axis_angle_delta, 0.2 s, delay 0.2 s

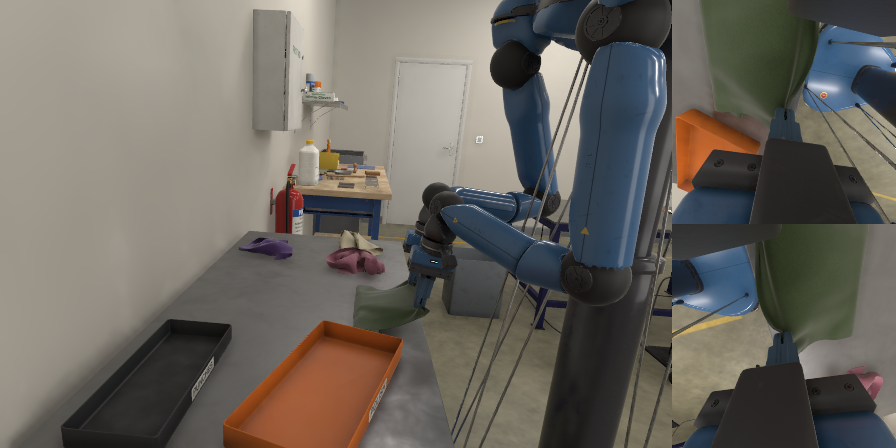R 277 -155 69, 17 -1 -99, 99 -2 17, 2. L 280 -17 70, 16 0 -99, -99 2 -16, 2. Base. Camera 442 892 469, 4 -97 -24, -100 -6 5

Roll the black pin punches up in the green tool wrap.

right position: -0.8 0.0 -3.7; rotation: -0.02 1.00 0.01 3.2; gripper: 0.2
left position: -0.8 0.1 -3.7; rotation: -0.02 1.00 -0.01 3.0; gripper: 0.0
base: 0.0 0.0 0.0
